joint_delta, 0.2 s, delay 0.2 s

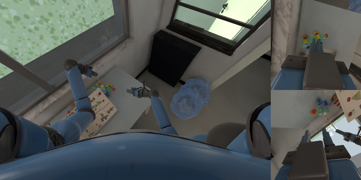R joints -16 -5 101 44 -55 158, 492 33 211, 45 72 -53, -56 69 46, 44. L joints 20 22 94 24 -100 -52, 603 314 284, 37 -29 -88, -63 -78 0, 4. Torso joints 794. Base. Camera 95 -1 941, 48 -1 -88, -2 -100 0

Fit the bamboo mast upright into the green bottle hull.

L500494489499515493496 B500500500
